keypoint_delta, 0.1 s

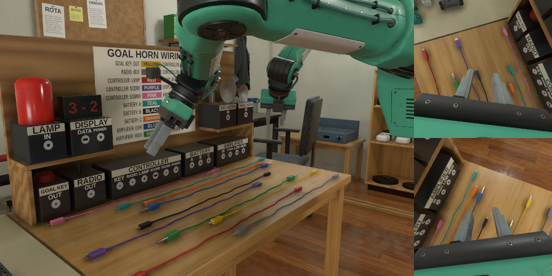R 235 164 1158, 4 82 56, 99 4 -14, 36. L -126 166 747, -53 83 -14, -30 -3 95, 35. Base. Camera 359, 0 19 98, 100 0 0

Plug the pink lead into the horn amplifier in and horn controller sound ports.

R460532495491494504491497507 L458532496494494504492497504 B500500500
